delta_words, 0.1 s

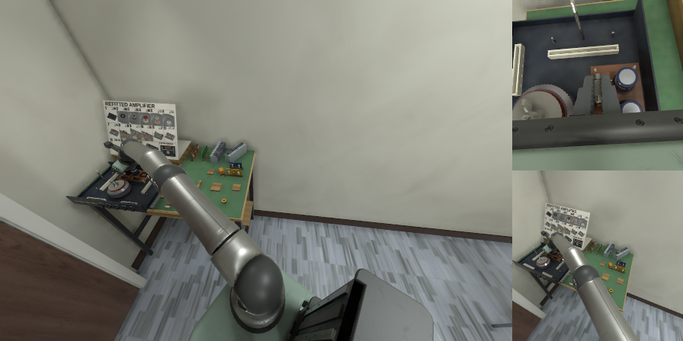R -687 612 616, -67 74 8, 13 0 99, 9. Camera 688, 0 70 71, 100 0 0

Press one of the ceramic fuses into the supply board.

R left 1 down 13 away 1 tipaway 0 close 9
